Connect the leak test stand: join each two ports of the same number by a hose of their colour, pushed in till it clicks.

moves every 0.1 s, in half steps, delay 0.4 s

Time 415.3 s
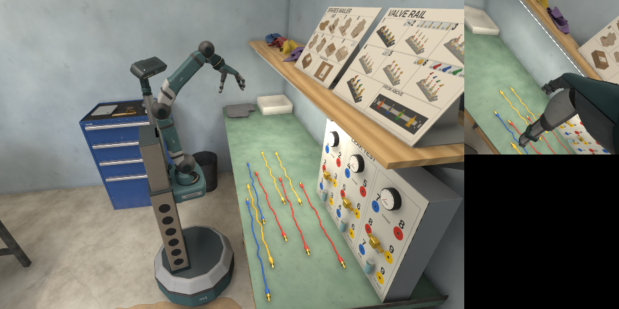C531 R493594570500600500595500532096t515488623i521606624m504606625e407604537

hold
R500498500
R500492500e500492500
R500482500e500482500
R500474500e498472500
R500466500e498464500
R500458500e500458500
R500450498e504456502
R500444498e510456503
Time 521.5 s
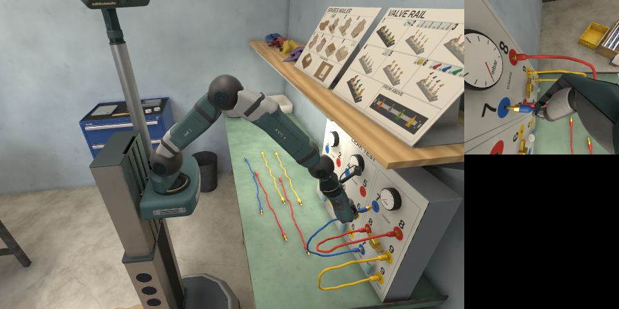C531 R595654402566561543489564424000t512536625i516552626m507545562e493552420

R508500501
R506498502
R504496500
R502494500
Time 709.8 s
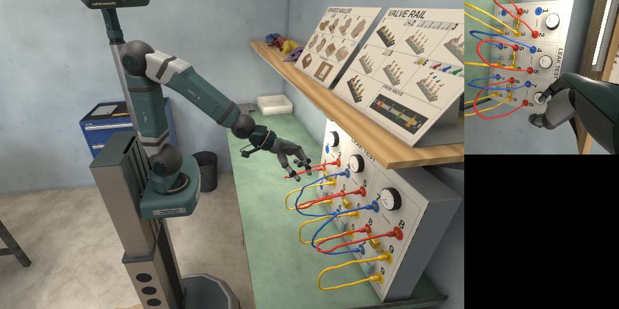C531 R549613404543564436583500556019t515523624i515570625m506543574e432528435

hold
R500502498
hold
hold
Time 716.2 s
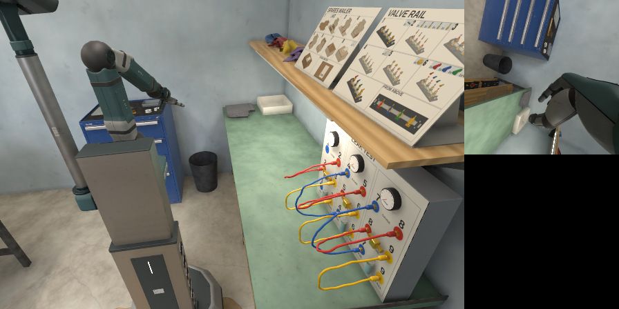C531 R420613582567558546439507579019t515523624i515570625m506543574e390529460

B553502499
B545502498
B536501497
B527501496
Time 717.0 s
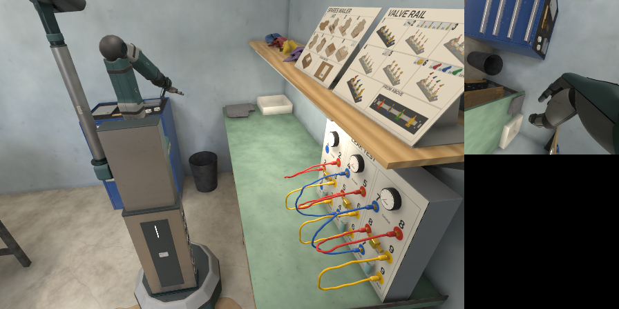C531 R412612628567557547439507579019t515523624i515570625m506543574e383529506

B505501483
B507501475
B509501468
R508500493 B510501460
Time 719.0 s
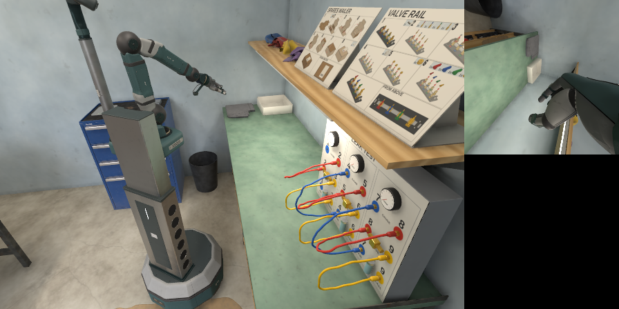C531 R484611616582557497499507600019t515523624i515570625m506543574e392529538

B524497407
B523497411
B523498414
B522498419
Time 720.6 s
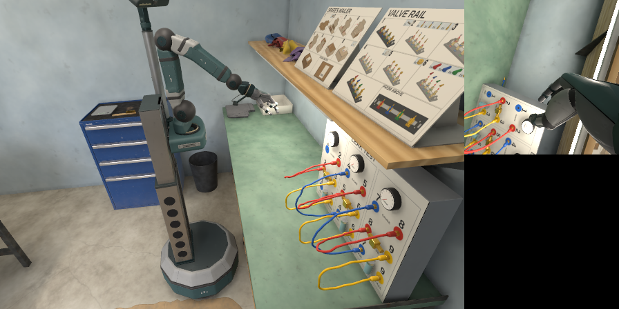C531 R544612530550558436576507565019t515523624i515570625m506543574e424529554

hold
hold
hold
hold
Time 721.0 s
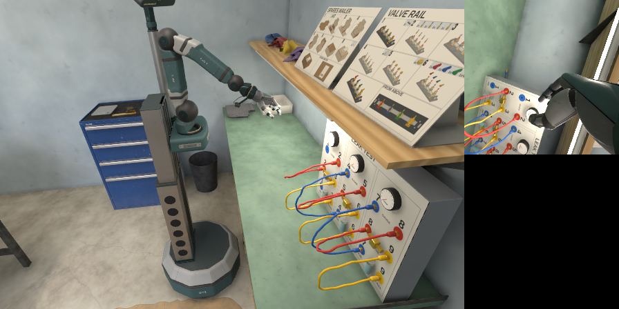C531 R545612521545558432580507559019t515523624i515570625m506543574e427529554

hold
R500502500 B500500500
R500510500e500510500
R500522500e500524500
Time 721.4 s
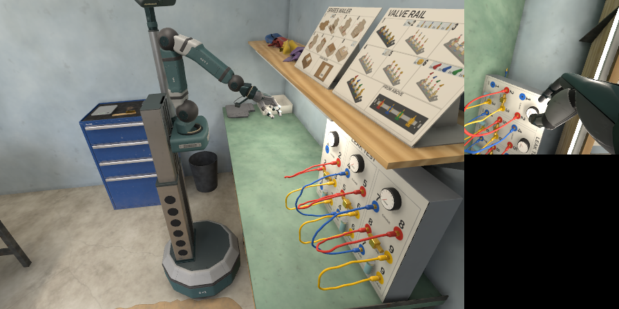C531 R545612521545558432581506559019t515523624i515570625m506543574e427529554

R500536500e500538500
R500546500e504542500
R500556500e508544497
R500550500e504544500
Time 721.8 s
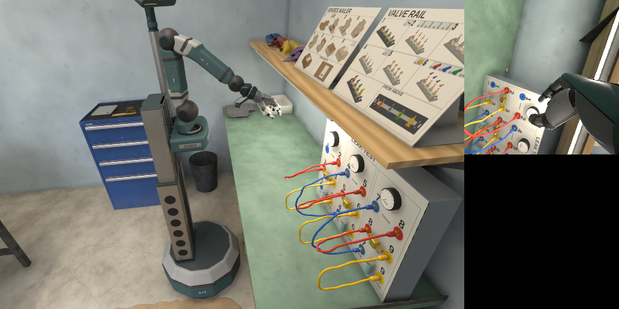C531 R545613521545558432581506559019t515523624i515570625m506543574e428529554

R500544500e500544500
R500540500e498544500
R500546500e502544500
R500546500e502544500
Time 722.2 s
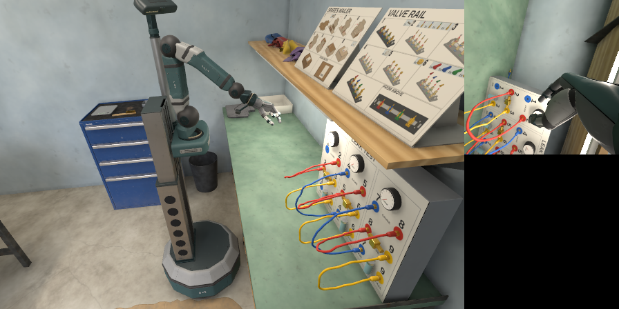C531 R545622521545558432581507559019t515523624i515570625m506543574e428537554

R500540500e498544500
R500540500e498544500
R500542500e500544500
R500544500e502544500
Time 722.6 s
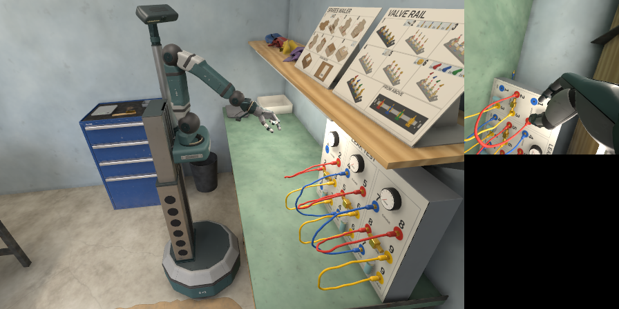C531 R545630521545558432581506559019t515523624i515570625m506543574e429546554

R500542500e500542500
R500540500e498542500
R500530500e492544503
R500516500e490530503
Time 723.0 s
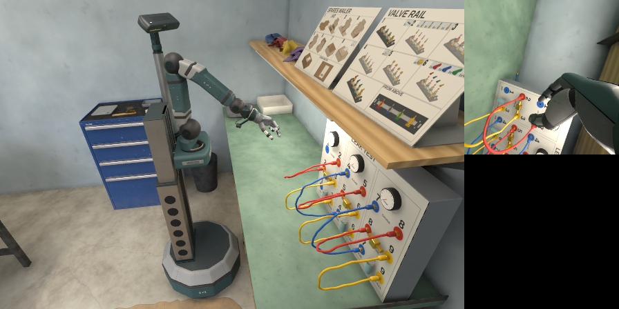C531 R545641521545558432581507559019t515523624i515570625m506543574e428555554

R500504500
hold
hold
hold
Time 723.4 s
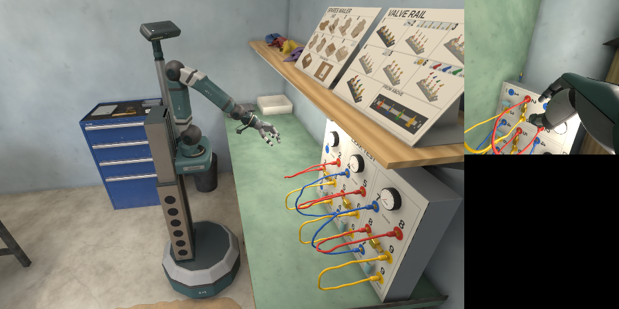C531 R545649521545558432581507559019t515523624i515570625m506543574e428564554

R502504500500500500500t500502500
R518514503500498500500t500505499i500497499
R540526503t501515497i501487497m500500498
R567544505502496500500t500505499i500496499m499500500
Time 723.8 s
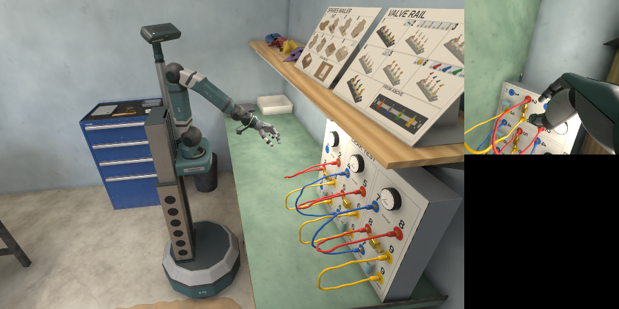C531 R545649521545558432581506559019t515523624i515570625m506543574e427566554

R585556508502496500500t501514496i502487497m500500498
R593562511502496500500t499493502i499506502m500500501
R593562511502496500500i499506502
R593562511504496500500m500500502
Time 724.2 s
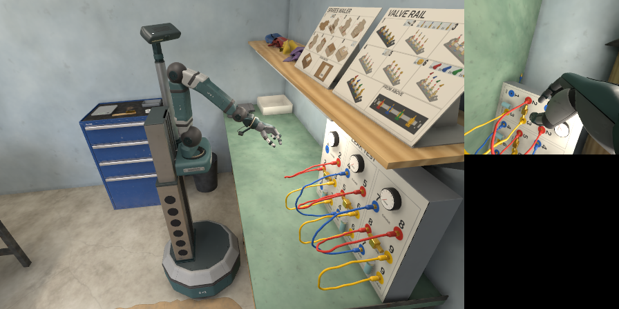C531 R548652521546558432580506560011t515529623i516566624m506543574e433565553

R595560513
R595560513504496498500
R595562513
R595562513504498498500
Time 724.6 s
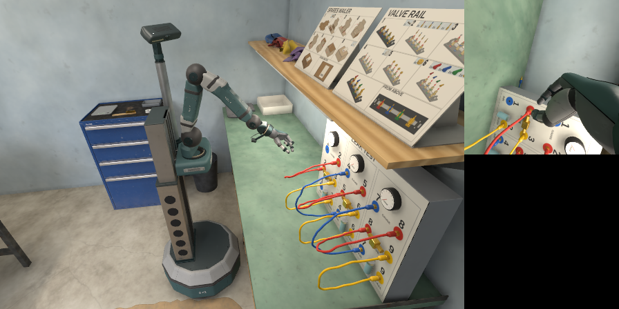C531 R567664523547559435578506562009t515530624i516565625m506543573e457568548

R595562513504498500500
R595560513
R595560513502498498500
R595560515502498498500
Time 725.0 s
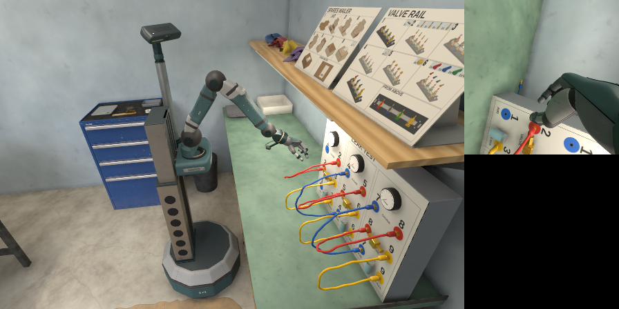C531 R586676524549561437577504564014t515526625i515567625m506543574e479577546

R595562513504498500500
R595562509
R594560503504500498500
R592558497
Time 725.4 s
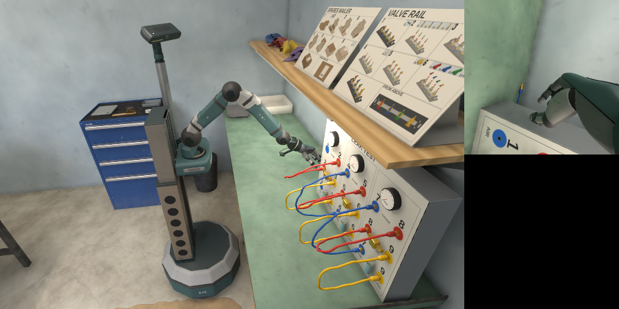C531 R605689526549562439576503565014t515526625i515567625m506543574e496591545

R587556490502502498500
R575548485502502500500
R559538482502504500500
R539524485
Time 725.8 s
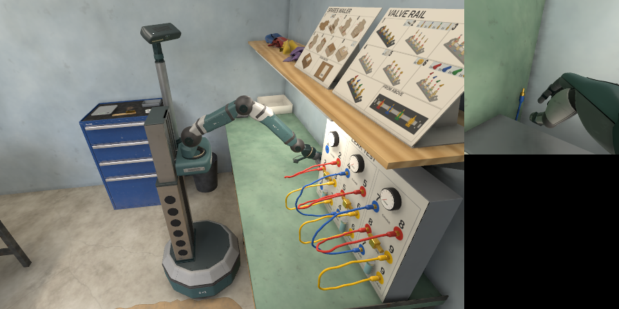C531 R625702527549564441576502565014t515526625i515567625m506543574e510610545

R525514490
R512506495
R504502498500500498500
R500500500
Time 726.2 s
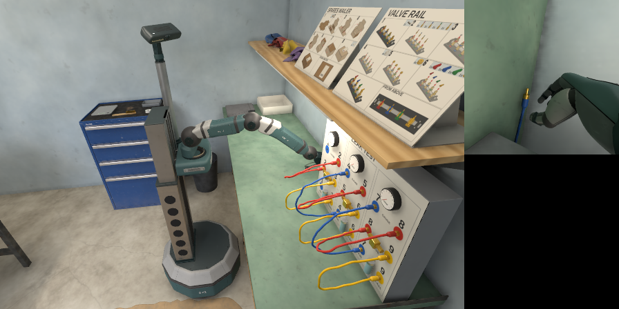C531 R640712524548565441577501564014t515526625i515567625m506543574e518631543

hold
hold
hold
hold
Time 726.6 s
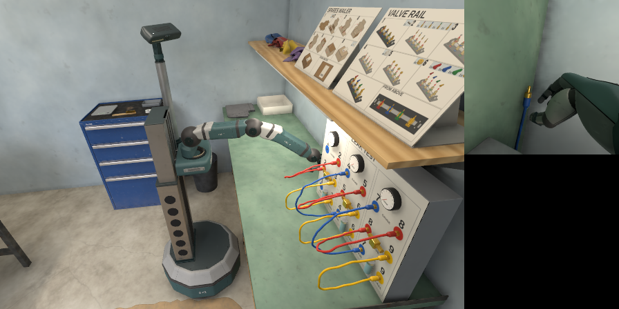C531 R644714523548564440578500563014t515526625i515567625m506543574e519637542

R502498500
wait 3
R502506506496496496500
R505514510491494493500
R506522500491496493500
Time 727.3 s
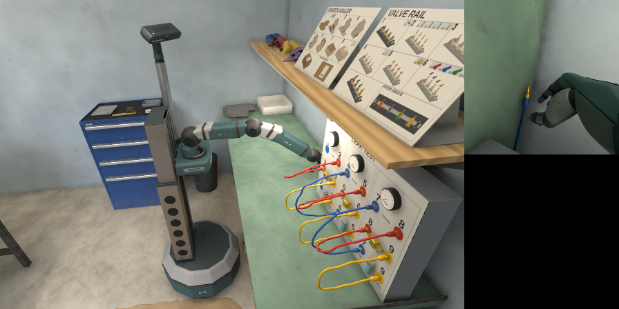C531 R644714523548564440578500563014t515526625i515567625m506543574e519637543

R505524484
R502524476498502498500
R501518480
R499514484500502500500
R499510484500502500500
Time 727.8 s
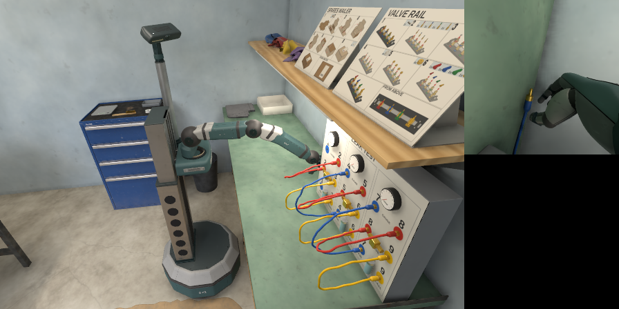C531 R645716524552560439576500565014t515526625i515567625m506543574e520640543

R501508488
R502506494
hold
Rt501499500
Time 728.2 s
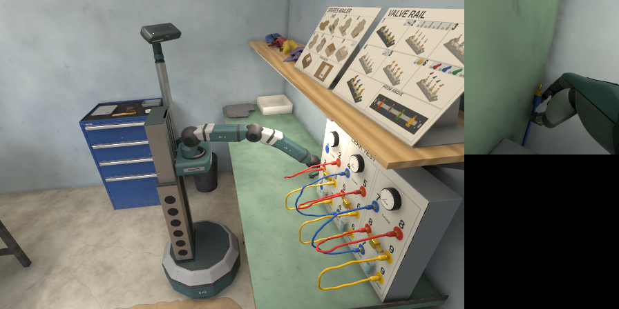C531 R645720519552559438577500564014t515526625i515567625m506543574e520644541

R500502498
hold
hold
Rt501505500i500496500
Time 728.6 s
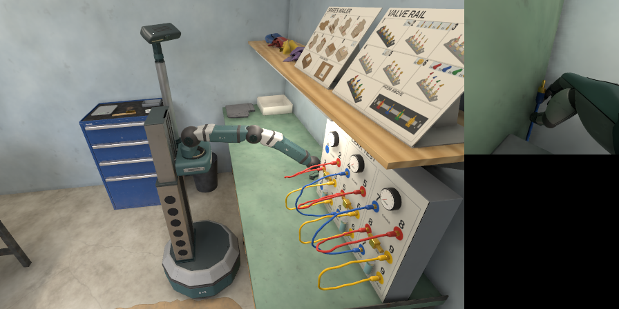C531 R645721518551559437577500564014t514526625i515567625m506543574e520646541

hold
Rt501505500i500495500
Rt501505500i501494500
Rt501505500i501494500
Rt501505500i501494500
Rt501505500i501493500
Rt500506500i501492500
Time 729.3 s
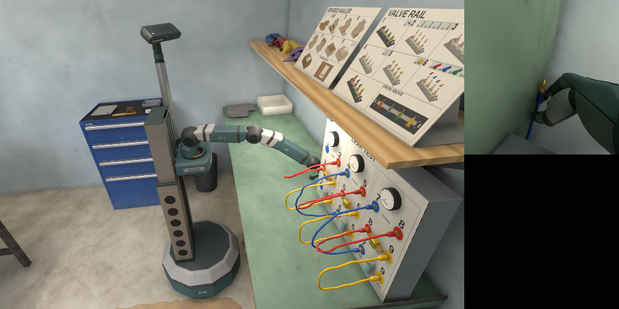C531 R645721518551559437577500564009t514530625i515564626m506543574e520646541

Rt500507499i500498499
Rt500507499
Rt500507499
R498504500500500500500t500505500
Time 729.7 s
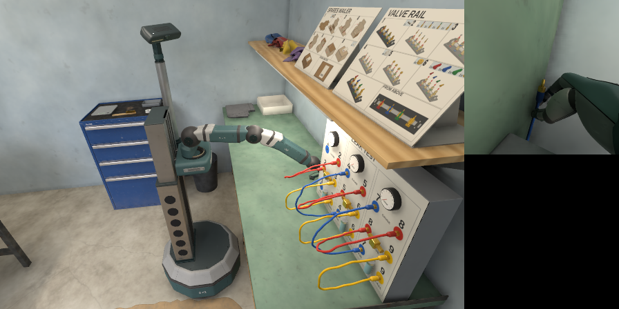C531 R645721518551559437577500564002t515534625i515560627m506543574e520646541

Rt500505500
Rt501504498i501493498
Rt501510496i502485496m500500497
Rt502517492i504478492
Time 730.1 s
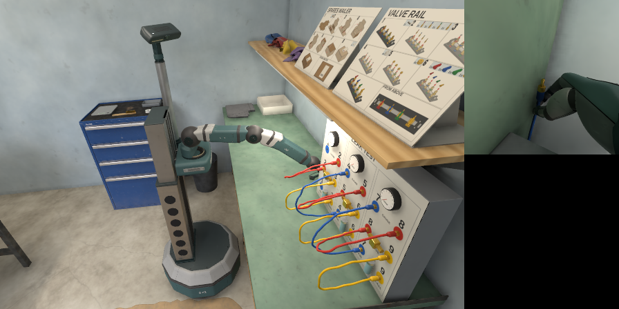C531 R645721518551559437577500563000t515541625i515561626m506543575e520646541

Rt502519492i504478492m500500497
Rm500500497
R500504500m500500497
Rm500500497
